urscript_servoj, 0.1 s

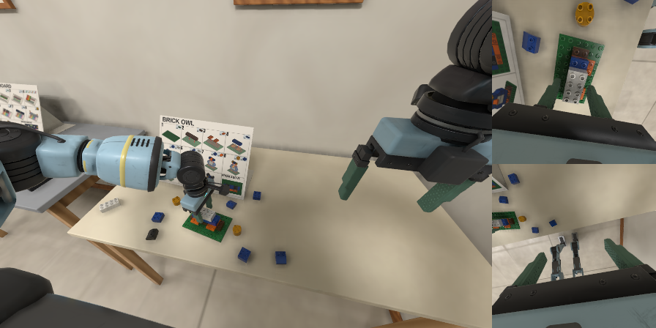R joints 122 39 -63 116 -71 115 -97, 397 -171 359, 0 0 -100, 0 -100 0, 110. L joints 122 42 -117 106 88 -67 -38, 483 219 71, 1 0 -100, -98 18 -1, 50. Torso joints 414. Base. Camera 193 16 569, 74 15 -65, 19 -98 0
servoj([2.1253, 0.6752, -1.0962, 2.0269, -1.2359, 2.0089, -1.6965]) # right
rq_move(0) # right
servoj([2.1288, 0.7410, -2.0390, 1.8478, 1.5319, -1.1629, -0.6560]) # left
rq_move(138) # left
set_torso([0.414])
set_base([0.000, 0.000, 0.0000])

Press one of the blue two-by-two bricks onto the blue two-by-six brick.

servoj([2.1786, 0.7496, -2.0246, 1.8762, 1.5713, -1.1998, -0.6518]) # left
